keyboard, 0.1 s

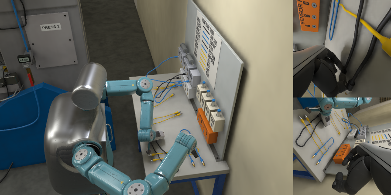R 199 979 867, 49 87 7, -13 0 99, 12, tips 17 28 107, 17 66 108, 6 43 74. L 20 1242 1203, -26 80 54, -91 -1 -42, 2, tips 13 -34 106, 19 -57 109, 7 -44 73. Base. Camera 1245, -1 61 79, 100 2 0

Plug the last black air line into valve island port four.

L> r6 s1 x2 middle 0 0 -1
